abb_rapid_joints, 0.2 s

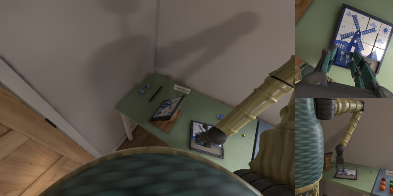R joints 118 46 -7 140 11 45 -33, 375 -401 78, 23 -10 -97, -37 -93 1, 49. Torso joints 819. Camera 126 -7 883, 63 -8 -77, -12 -99 0
MoveAbsJ [117.7,46.0,-6.9,140.0,10.7,44.8,-33.3], vmax, fine, tool0;
g_MoveTo 49.1;
Set_torso [819.5];

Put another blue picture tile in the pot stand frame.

MoveAbsJ [113.9,46.9,-3.9,139.9,10.7,47.5,-31.6], vmax, fine, tool0;
g_MoveTo 43.3;
